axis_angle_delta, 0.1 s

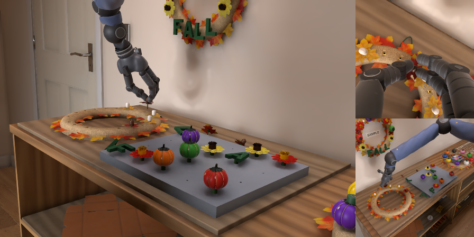R 972 187 115, 51 -5 -86, 25 -94 21, 3, tips 0 -13 176, 15 12 177, -15 13 177. Camera 21 -818 372, 72 65 -24, 67 -74 3

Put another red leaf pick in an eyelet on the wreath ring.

position: 0.2 0.3 -0.1; rotation: -0.41 -0.33 0.85 0.9; gripper: 0.0; thumb: 0.0 0.2 -0.1; index: 0.0 0.1 0.0; middle: 0.0 -0.3 -0.1
